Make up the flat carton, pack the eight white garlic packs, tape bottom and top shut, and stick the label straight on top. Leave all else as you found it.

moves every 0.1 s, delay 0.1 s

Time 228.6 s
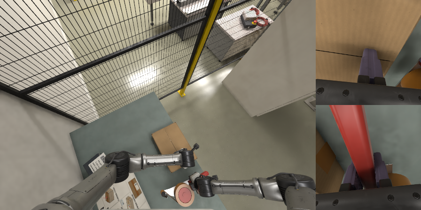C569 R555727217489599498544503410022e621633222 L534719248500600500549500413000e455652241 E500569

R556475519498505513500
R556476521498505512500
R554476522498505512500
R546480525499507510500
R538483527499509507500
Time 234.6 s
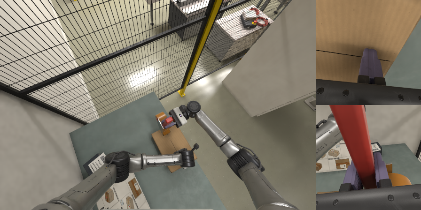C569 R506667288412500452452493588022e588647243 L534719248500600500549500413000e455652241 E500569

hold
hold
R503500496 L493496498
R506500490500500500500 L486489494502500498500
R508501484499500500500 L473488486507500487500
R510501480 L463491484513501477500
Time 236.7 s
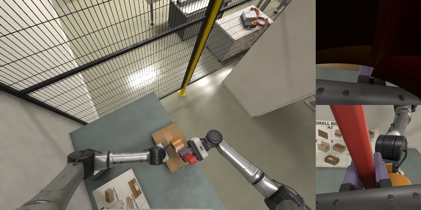C569 R528667246412500452454473584022e616639205 L511717259532593517548500412000e418650243 E500569

R516505471506500504500
R516505471506500503500
R516506472506500503500
R516506472506500503500
R515505472505499503500
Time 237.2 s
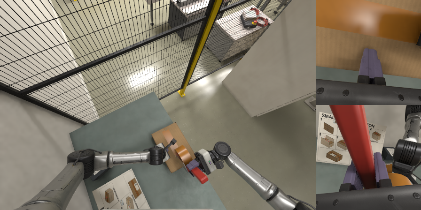C569 R535668233412500453457460580022e621633196 L511717259532593517548500412000e418650243 E500569

R514505475504499502500
R512505478505500502500
R511506479505500502500
R511506480504500503500
R511505481504500503500
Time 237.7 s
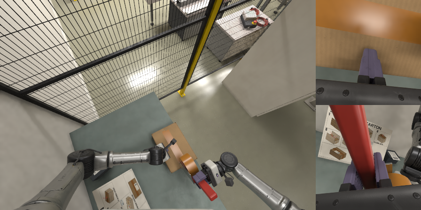C569 R542670220412500452459447574022e626626187 L511717259532593517548500412000e418650243 E500569

R511505481504500502500
R510506481504499502500
R510506482505499503500
R508507485507500503500
R507509487507500503500
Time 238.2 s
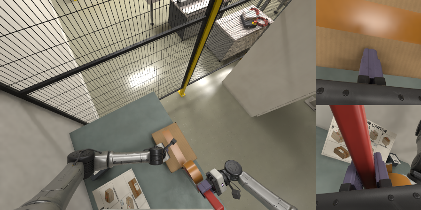C569 R548673211412500452462439569022e628622182 L511717259532593517548500412000e418650243 E500569

R506510489506500504500
R505511490506500504500
R504513492506500503500
R503514494507500503500
R503515495507500504500
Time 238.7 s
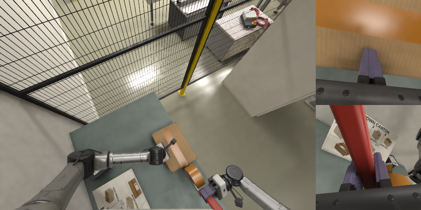C569 R550679206412500452465431564022e626623180 L511717259532593517548500412000e418650243 E500569

R503515495507500504500
R503516495506500503500
R503517495506499503500
R502518497505499502500
R499516500503500501500
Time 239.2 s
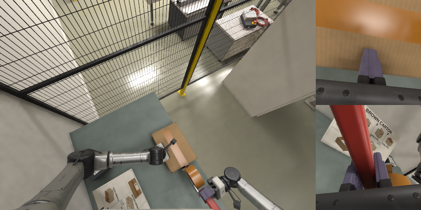C569 R552688203412500452470423556022e621628179 L511717259532593517548500412000e418650243 E500569

R497508506498500499500
R493498512494500496500
R491489518490500494500
R489484521487500493500
R490484520488500494500
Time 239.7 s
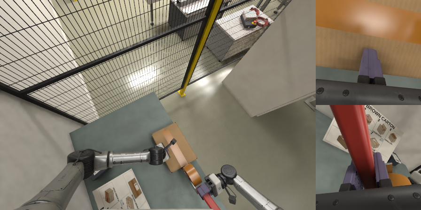C569 R549689208413500452464433565022e620630183 L511717259532593517548500412000e418650243 E500569

R492487516491501495500
R495492509496500498500
hold
hold
hold
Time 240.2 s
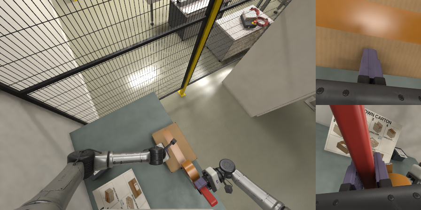C569 R546685213412500452459446574022e621630185 L511717259532593517548500412000e418650243 E500569

R505498492502500501500
R509493484501500501500
R511474480
R507455486499500500500
R498448505497500498500
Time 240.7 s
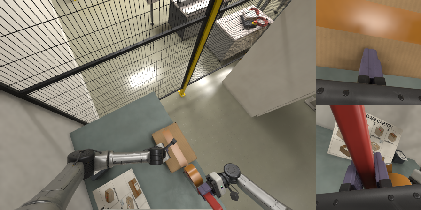C569 R550675207412501452459446574022e628621181 L511717259532593517548500412000e418650243 E500569

R487453525495500498500
R477464543494500498500
R472474552493500497500
R469481556493501497500
R469484557493501497500
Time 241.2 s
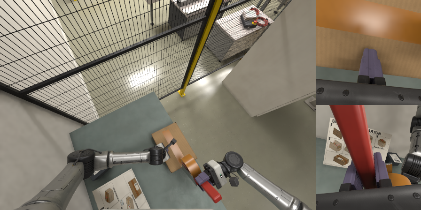C569 R540658225413500451456457579022e630622190 L511717259532593517548500412000e418650243 E500569

R469489557494501497500
R469493558495500497500
R469498557495500497500
R468500558495501497500
R468501558495501497500
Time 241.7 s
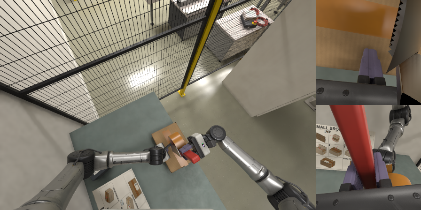C569 R524655255413500451454470583022e616639212 L511717259532593517548500412000e418650243 E500569

R468500558495501497500
R468501558495500497500
R468501558495500497500
R469501558495501497500
R469502557495501497500
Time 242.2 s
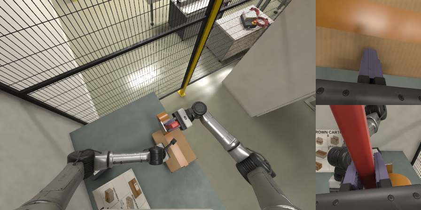C569 R505655288413500451452482586022e591645244 L511717259532593517548500412000e418650243 E500569

R470509554495501497500
R473520548494501496500
R484539529492501495500
R495553509492500495500
R503552494493500496500
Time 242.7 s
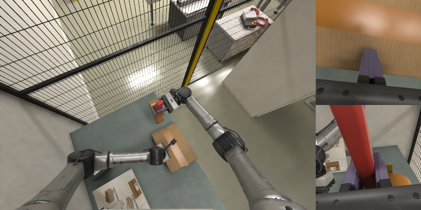C569 R495667308412500452452495587022e573642260 L511717259532593517548500412000e418650243 E500569

R505537490496500497500
R507522488498500498500
R507511488
R506497490501500500500
R505487493501500501500
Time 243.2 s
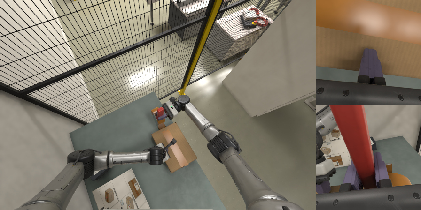C569 R497681303412500452452501588022e567643259 L511717259532593517548500412000e418650243 E500569

R504482494500500501500
R504482494500500501500e517501493
R504482493502500501500
R505482493503500501500
R505483492503500502500
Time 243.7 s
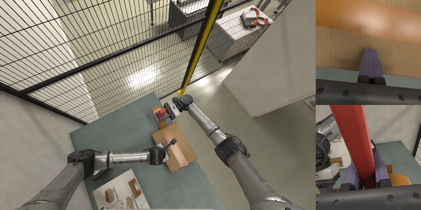C569 R499672300412500452452494588022e575645255 L511717259532593517548500412000e418650243 E500569

R506485490504500503500
R507489488504500503500
R509494485504500502500
R509499484
R509502484499500500500
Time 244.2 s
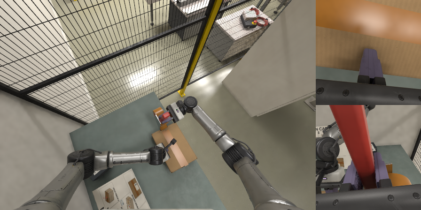C569 R503667293412501452453487587022e584646247 L511717259532593517548500412000e418650243 E500569

R509503484497500499500
R509503485496500498500
R506503490497499498500
R502503495498499499500
hold
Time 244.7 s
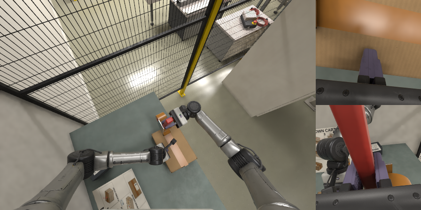C569 R506667288412500452452492587022e588647243 L511717259532593517548500412000e418650243 E500569

hold
R503503494
R506503489
R509503483499500500500
R511503480499500499500
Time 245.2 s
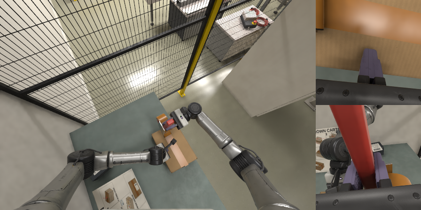C569 R508667284412500452452492587022e591647240 L511717259532593517548500412000e418650243 E500569

R513503478498500499500
R513503478
R512503478
R512503477499500500500
R513503476500500500500
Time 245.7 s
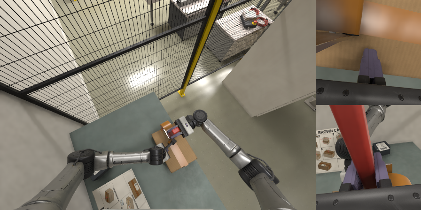C569 R513667274412500452452494587022e598646232 L511717259532593517548500412000e418650243 E500569

R514503474501500501500
R515502472504500502500
R516503470506500503500
R517503470506500504500
R517503469506500504500
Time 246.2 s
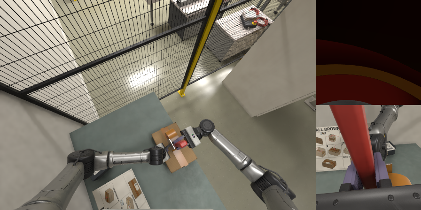C569 R521667260412500452453486587022e608644218 L511717259532593517548500412000e418650243 E500569

R517503469506500503500
R517503469506500503500
R517504470506499503500
R516504471506499504500
R516505471506500504500e515487481
